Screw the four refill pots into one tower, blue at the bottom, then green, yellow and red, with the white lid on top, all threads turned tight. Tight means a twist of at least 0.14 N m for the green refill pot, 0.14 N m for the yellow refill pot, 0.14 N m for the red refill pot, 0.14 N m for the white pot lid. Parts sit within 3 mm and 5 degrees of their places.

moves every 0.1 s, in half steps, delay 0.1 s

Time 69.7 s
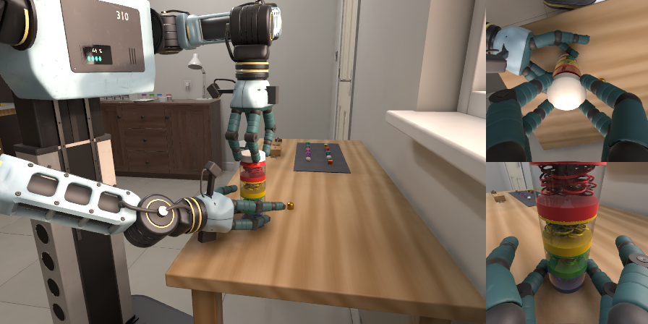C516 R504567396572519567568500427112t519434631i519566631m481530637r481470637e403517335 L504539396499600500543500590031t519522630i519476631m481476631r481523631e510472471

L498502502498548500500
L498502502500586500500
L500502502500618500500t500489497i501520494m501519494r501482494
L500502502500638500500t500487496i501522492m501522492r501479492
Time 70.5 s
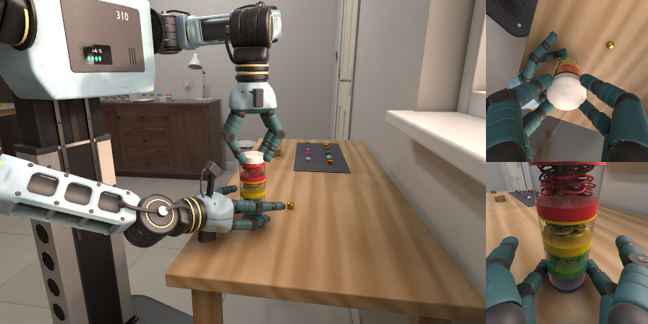C516 R503567396572519567568500427112t519434631i519566631m481530637r481470637e403517335 L504540396500600500600500503030t519522630i519476631m481476630r481523631e510473472

L498502502498652500500
L498502502498652500500
L500502502498652500500
L500502502500650500500
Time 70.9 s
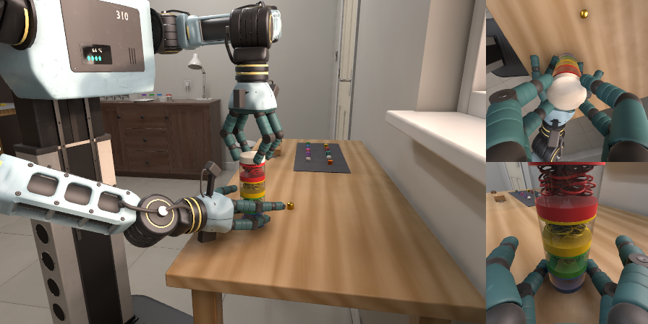C516 R503567396572519567568500427112t519434631i519566631m481530637r481470637e403517335 L504540396500600500569500428030t519522630i519476631m481476630r481523631e511474472

L500502502500650500500
L498502502500650500500
L498502502498650500500
L498502502498652500500
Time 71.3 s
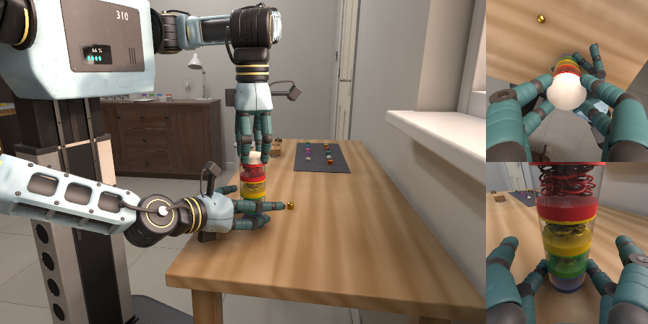C516 R503567396572519567568500427112t519434631i519566631m481530637r481470637e403517335 L504540396500600500493500400030t519522630i519476631m481476630r481523631e511474472

L500502502498652500500
L500502502500652500500
L500502502500650500500
L500502502500650500500e498498498
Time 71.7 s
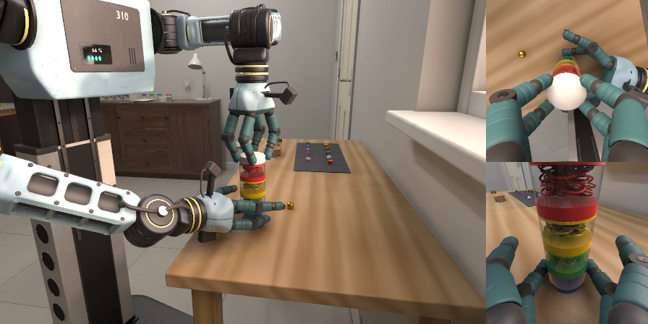C516 R503567396572519567568500427112t519434631i519566631m481530637r481470637e403517335 L504540396500600500421500438030t519522630i519476631m481476630r481523631e511475472

L500502502500650500500
L500502502500650500500
L500502502500652500500
L500502502498652500500
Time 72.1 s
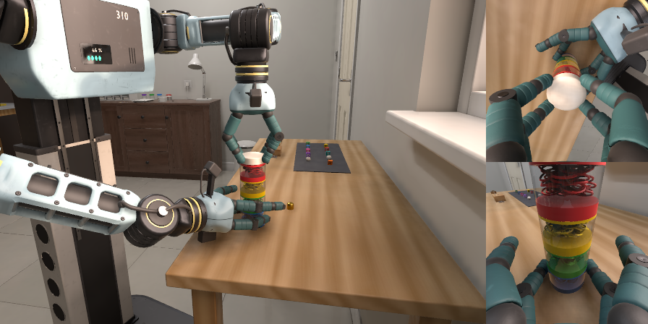C516 R503567396572519567568500427112t519434631i519566631m481530637r481470637e403517335 L504540396500600500401500516030t519522630i519476631m481476630r481523631e510475472

L500502502498652500500
L500502502500650500500
L500502502500646500500
L500502502500628500500
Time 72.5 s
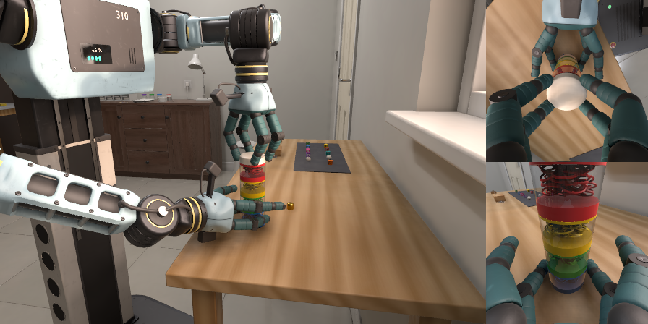C516 R504567396572519567568500427112t519434631i519566631m481530637r481470637e403517335 L504540396500600500446500584030t519522630i519476631m481476630r481523631e511475472

L500502502500602500500
L500502502500564500500
hold
hold
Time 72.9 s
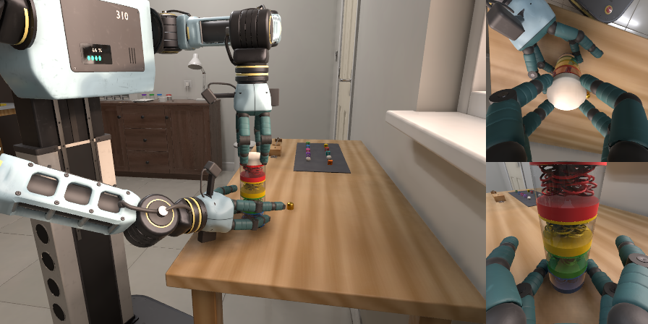C516 R504567396572519567568500427112t519434631i519566631m481530637r481470637e403517335 L504540396500600500497500600030t519522630i519476631m481476630r481523631e511476472

hold
hold
L497500503t500489497i501520494m501519494r501481494
L497498503500496500500t500496499i500507498m500507498r500493498
L498498502500476500500t500501500i500499500m500499500r500501500
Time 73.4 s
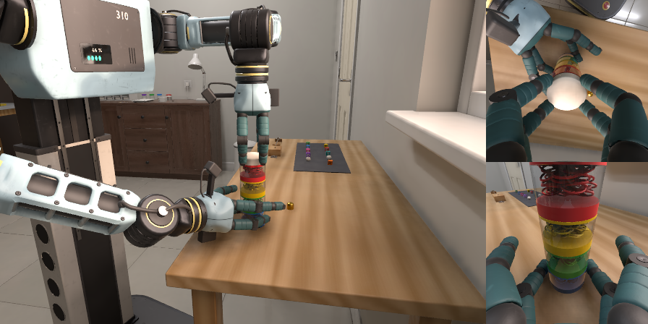C516 R503567396572519567568500427112t519434631i519566631m481530637r481470637e403517335 L504540396500600500499500600031t519523630i519476631m481476631r481523631e511476472

L500498502500448500500t500503500i500497500m500497500r500503500
L500498502500414500500t500505500i500495500m500495500r500505500
L500498502500388500500t499507500i500494500m500494500r500507500e500496498
L498498502500372500500
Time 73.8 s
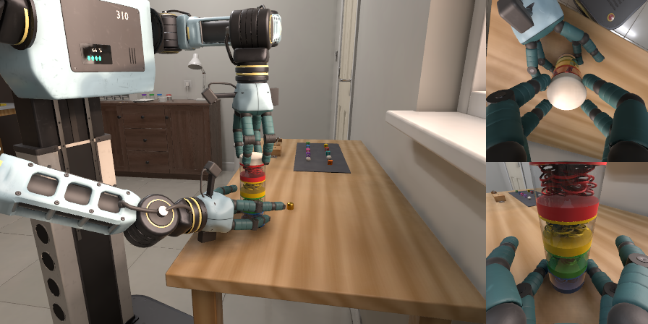C516 R504567396572519567568500427112t519434631i519566631m481530637r481470637e403516335 L504540396500600500461500592041t519528630i519471631m481471631r481528631e511476472

L498500502500366498500i500498500m500498500r500503500
L498500502500362498500
L500500502500362498500
L500498502498362500500
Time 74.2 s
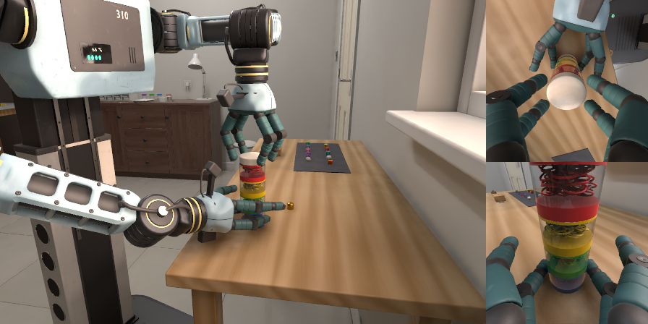C516 R503567396572519567568500427112t519434631i519566631m481530637r481470637e403516335 L504540396500600501409500541046t518531630i519469631m481469631r481531631e510475471

L499498504498364500500
L497498503498364500500e498492498
L497500503500364500500
L498498502500362500500
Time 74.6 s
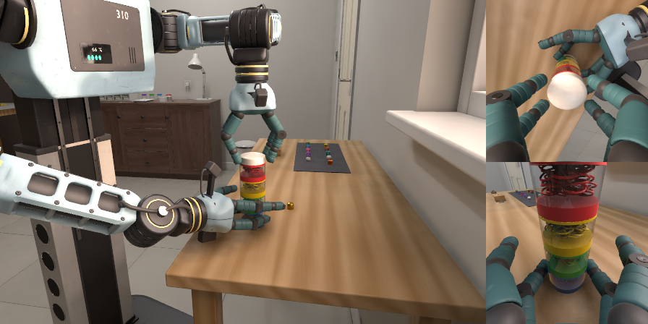C516 R504567396572519567568500427112t519434631i519566631m481530637r481470637e403516335 L504540396500600500406500466046t518531630i519469631m481469631r481531631e511474472

L500498500500362500500
L500498502500362500500
L500500502500364500500
L498500502500364500500
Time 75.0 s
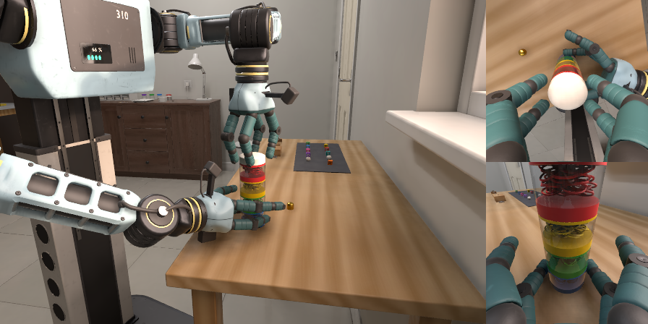C516 R503567396572519567568500427112t519434631i519566631m481530637r481470637e403516335 L504540396500600500456500410046t518531630i519469631m481469631r481531631e511474472

L498500502500364500500
L498498502500362500500
L500498502500362500500
L500498502500362500500
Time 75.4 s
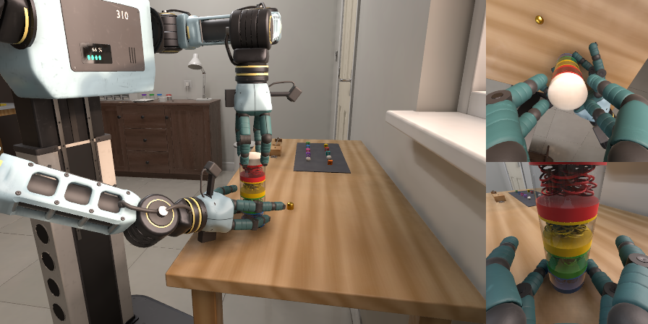C516 R503567396572519567568500427112t519434631i519566631m481530637r481470637e403516335 L504540396500600500530500405046t518531630i519469631m481469631r481531631e511474472

L500498502500366500500e498492498
L498500502500380500500
L498498502500402500500
L498498502500436500500
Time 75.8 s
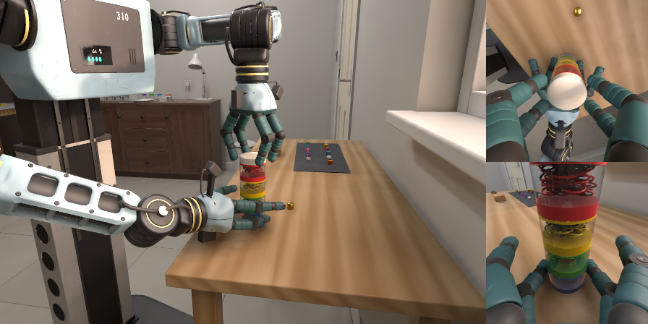C516 R503567396572519567568500427112t519434631i519566631m481530637r481470637e403517335 L504540396500600500584500446046t518531630i519469631m481469631r481531631e510473472

L500498502500466500500
hold
hold
hold
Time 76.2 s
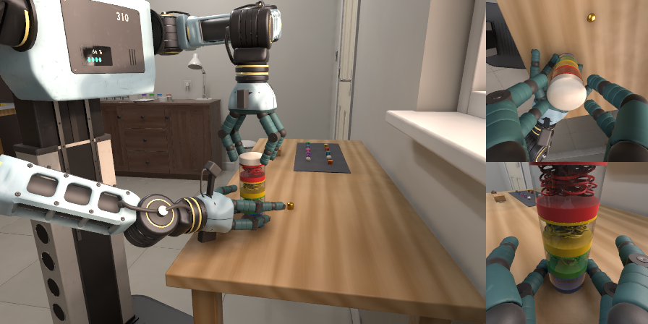C516 R504567396572519567568500427112t519434631i519566631m481530637r481470637e403517335 L504540396500600500591500459046t518531630i519469631m481469631r481531631e510473472

hold
Lt500496500i500505500m500504500r500495500
hold
Lm500504500
Lt500496500i500505500m500504500r500495500
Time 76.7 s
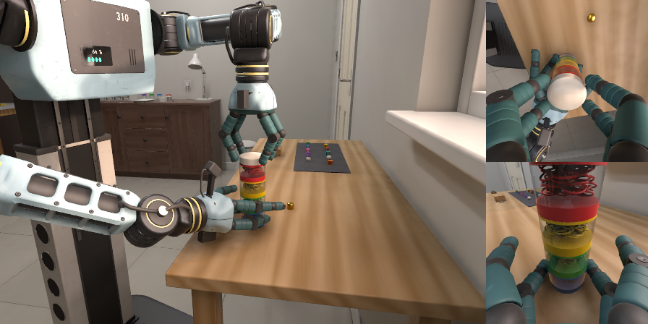C516 R503567396572519567568500427112t519434631i519566631m481530637r481470637e403517335 L504540396500600500591500459039t518528630i519473631m481472631r481527631e510473472

Lt500496500m500504500r500495500
Li500504500m500504500r500499500
Lt500501500i500501500m500500501
Lt500493498i500514496m500513497r500486496
Lt500484495i500526490m500526491r500472490
Lt500477491i500534484m500535484r500464483
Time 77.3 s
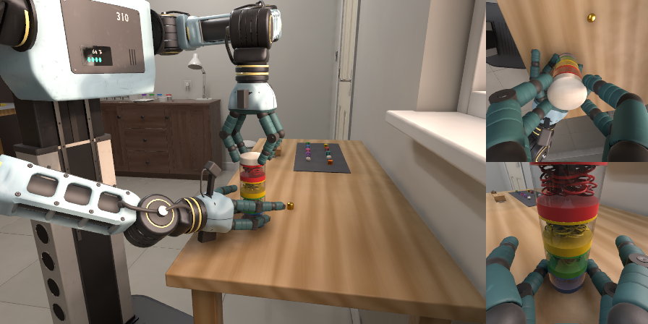C516 R503567396572519567568500427112t519434631i519566631m481530637r481470637e403517335 L504540396500600500591500459032t518524630i519476631m481475631r481525631e510473472

L497500503500514500500t500479492m500533485
L497500503500538500500i500533484
L498500502500572498500m500533484r500467484
L500502502500602498500
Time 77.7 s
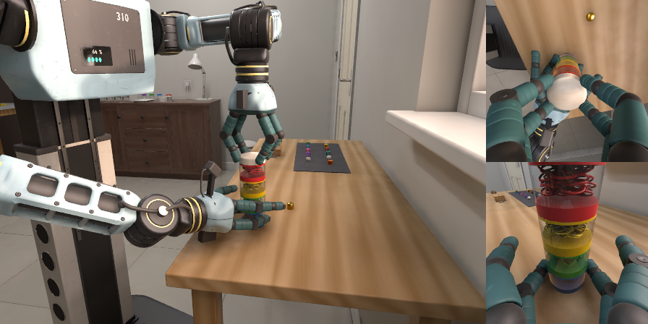C516 R504567396572519567568500427112t519434631i519566631m481530637r481470637e403517335 L504540396499600500586500449029t519522629i519477630m481477631r481523630e511473472

L500504502500624498500
L500504502500634500500
L500506502500638500500
L500506502500638500500
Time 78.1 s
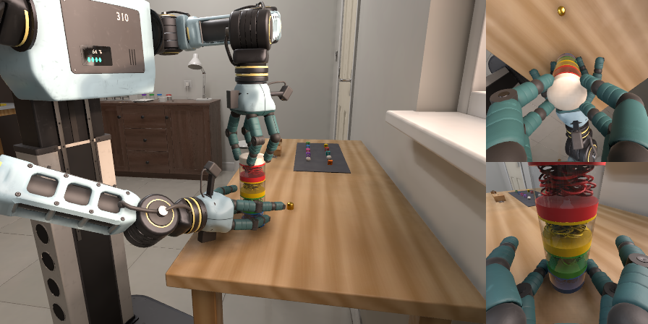C516 R503567396572519567568500427112t519434631i519566631m481530637r481470637e403517335 L504540396500600500536500407029t519522629i519477630m481477630r481523631e510474472

L500508502500640500500
L498508502500640500500
L498510502500640500500
L498510502500640500500e499500496
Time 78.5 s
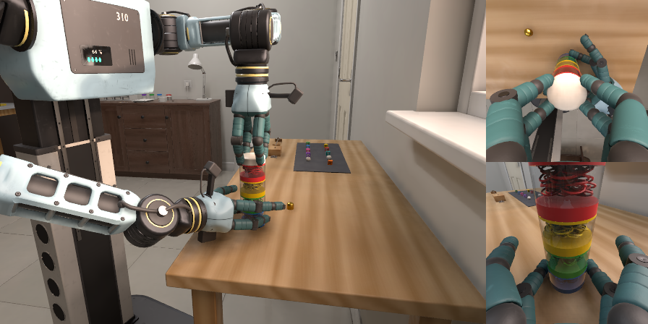C516 R503567396572519567568500427112t519434631i519566631m481530637r481470637e403517335 L504541396500600501460500408029t519522629i519477630m481477630r481523630e510475471

L500510502500640500500
L500510502500640500500
L500510502500638500500
L500510502500638500500
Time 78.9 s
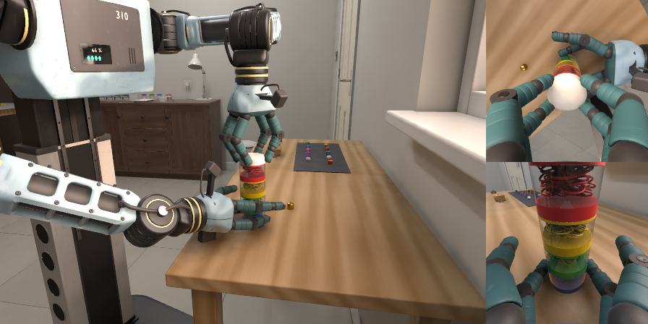C516 R503567396572519567568500427112t519434631i519566631m481530637r481470637e403517335 L504541396500600501407500463029t519522629i519477630m481477630r481523630e510474471

L500510502500638500500
L500510502500640500500
L500510502500634500500
L500508502500622500500
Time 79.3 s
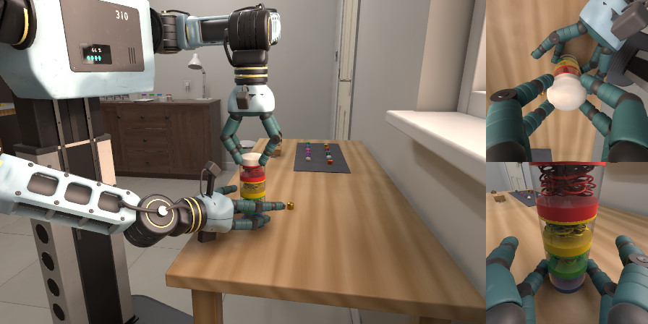C516 R503567396572519567568500427112t519434631i519566631m481530637r481471637e403517335 L504541396501600501408500538029t519522629i519477630m481477630r481523630e510475471

L500508502500602500500
L500508502500580500500
L500508502500556500500
hold
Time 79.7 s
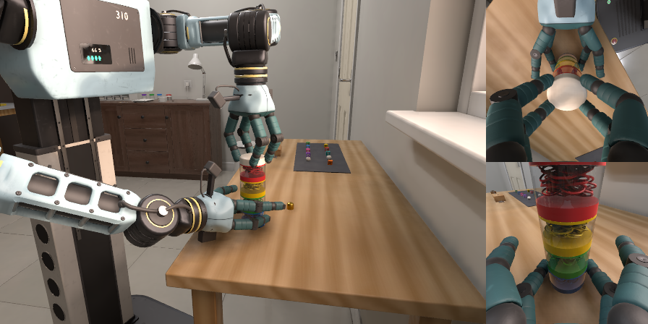C516 R504567396572519567568500427112t519434631i519566631m481530637r481471637e403517335 L504541396501600500442501581029t519522629i519477630m481477630r481523630e511475472

hold
hold
hold
hold
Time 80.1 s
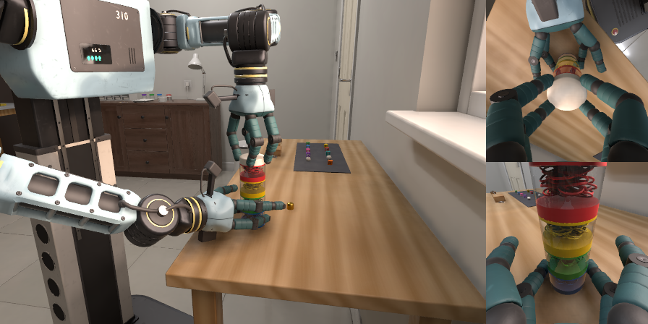C516 R504567396572519567568500427112t519434631i519566631m481530637r481471637e403517335 L504541396501600500449501586029t519522629i519477630m481477630r481523630e511475472

Rm500493499r500507499 Lt499481493i501533484m501531485r501467484
Rm500499500r500499500
Rm500502500r500498500
Rm500504499r500496499
Rm500510496r500490496 Li501533484m501532485r501467484
Rm500524492r500478493 Li501533484m501532485r501467484
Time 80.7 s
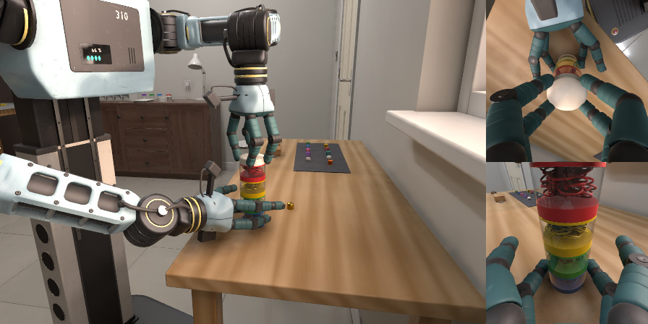C516 R503567396572519567568500427112t519434631i519566631m481533636r481468637e403517335 L504541396501600500450500586029t519522629i519477630m481477630r481523630e511475472

R500500500m500529494r500473494 Li501533484m501532485r501467484
Rm500528496r500471496 Li501533484m501532485r501467484
Rm500517499r500481498 Li501533484m501532485r501467484
Rm500508500r500490499 Li501533484m501532485r501467484
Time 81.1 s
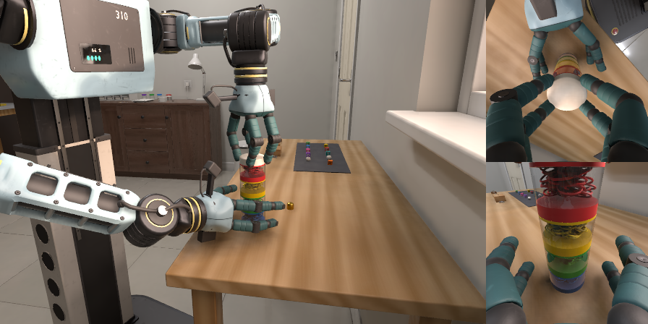C516 R503567396572519567568500427112t519434631i519566631m481562631r481439631e403516335 L504541396501600500450500586029t519522629i519477630m481477630r481523630e511475472

R502502500 Li501533484m501532485r501467484
Li502533484m502532485r502467484
Lt499481494i502533484m502532485r502467484
Rm500499500r500501501 Li502533484m502532485r502467484
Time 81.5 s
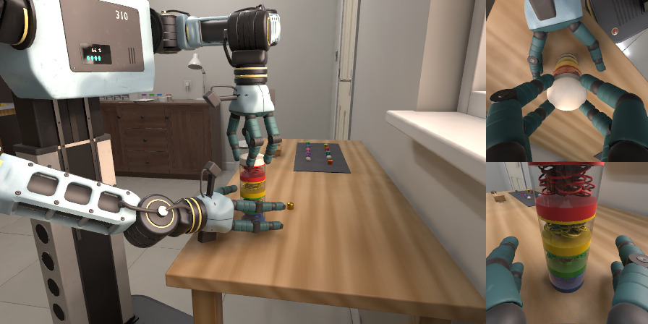C516 R504567396572519567568500427112t519434631i519566631m481567631r481433630e403517335 L504541396501600500450500586029t519522629i519477630m481477630r481523630e511475472

Li502533484m502532485r502467484
Li502533484m502532485r502467484
Li502533484m502532485r502467484
R498498500 L498506502t499490497i501518494m501517494r501482494
R495496497 L498500502500500500500t500500499i500499500m500499500r500499500
R486492489 L497494503t500502500i500498500m500498500r500502500
R472488477 L497484503t500504500i500496500m500496500r500504500
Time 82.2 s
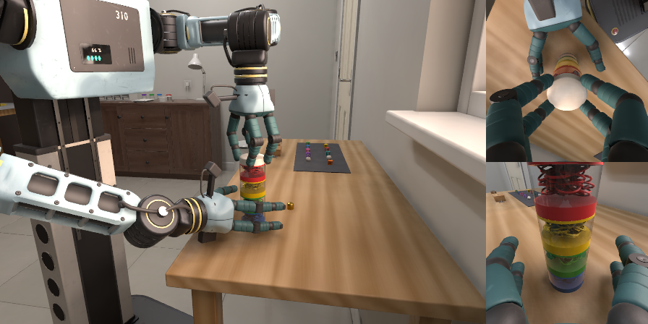C516 R503567396572519567568500427112t519434631i519566631m481566631r481434631e403516335 L504541396501600500450500587032t519524629i519476631m481476630r481525631e511475472

R456478461 L497466503t500511501i500489500m500490500r500511500
R439464445 L498440502t499521501i500479500m500480500r500520500
R432450439 L501420504t499517501i500483500m500483500r500516500
R434440440 L508412512t499509500i500490500m500490500r500510500
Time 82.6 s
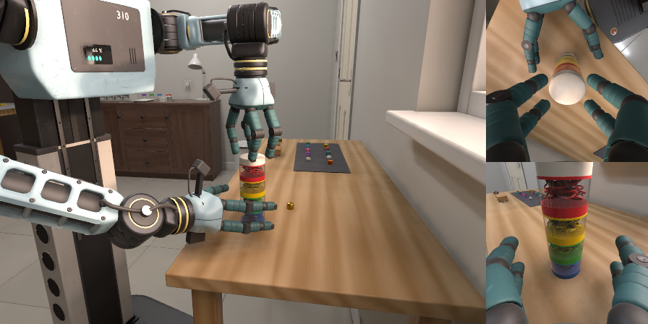C516 R496563389572519567568500427112t519434631i519566631m481566631r481434631e394510329 L504535396501600500450501586060t519539631i519462631m481463631r481538631e511472472

R446440451 L518416521t500501500r500503500
R461446464 L526430529
R478460481 L525450526
R490476491 L516470518
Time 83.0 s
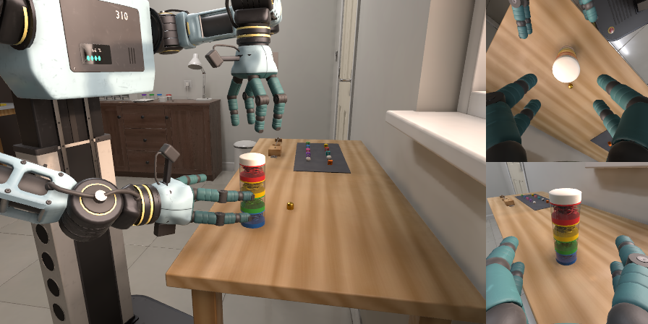C516 R488554381572519567568500427112t519434631i519566631m481566631r481434631e386502325 L506522399501600500450501586070t519543631i519457631m481457631r481543631e511467476

hold
hold
hold
hold
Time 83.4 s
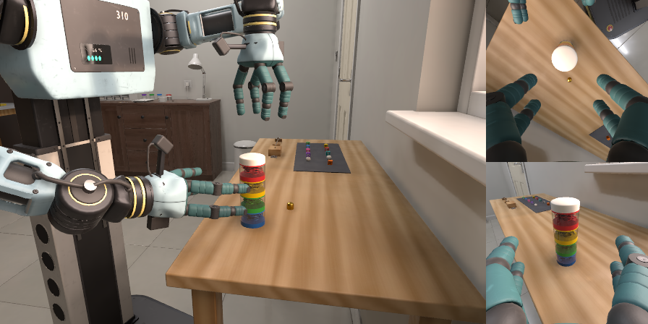C516 R487552380572519567568500427112t519434631i519566631m481566631r481434631e385501324 L508520400501600500450500586070t519543631i519457631m481457631r481543631e511466477

L499500504
hold
hold
hold
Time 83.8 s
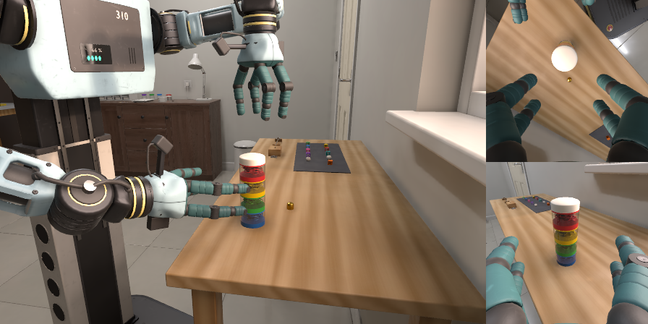C516 R487552380572519567568500427112t519434631i519566631m481566631r481434631e385501324 L508520401501600500450500586070t519543631i519457631m481457631r481543631e511466477

hold
hold
hold
hold
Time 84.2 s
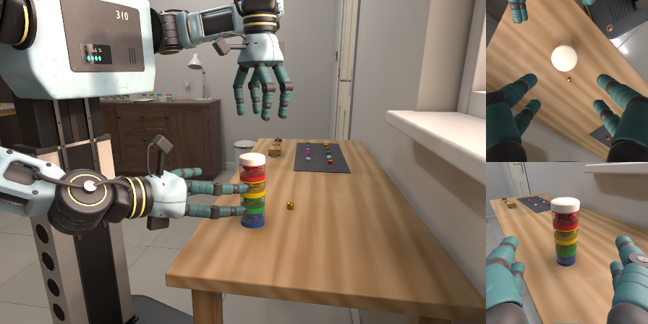C516 R487552380572519567568500427112t519434631i519566631m481566631r481434631e385501324 L508520401501600500450500586070t519543631i519457631m481457631r481543631e511466477

done
